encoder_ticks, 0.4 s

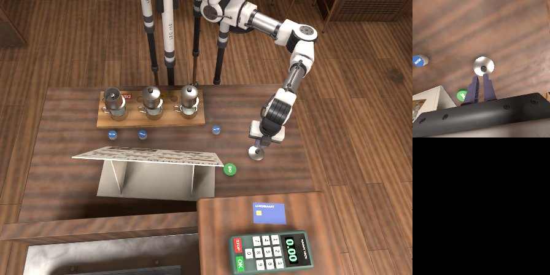R joints -36 92 85 93 -91 -95 -18, 776 -103 89, 1 0 -100, 64 77 1, 11. Torso joints 637. Base. Camera 1012 -539 973, -36 28 -89, 49 87 7
1642,3090,3015,3110,1008,972,1844,11,637,0,0,2048

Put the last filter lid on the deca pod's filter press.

1637,3084,3037,3102,1016,993,1858,38,635,0,0,2048
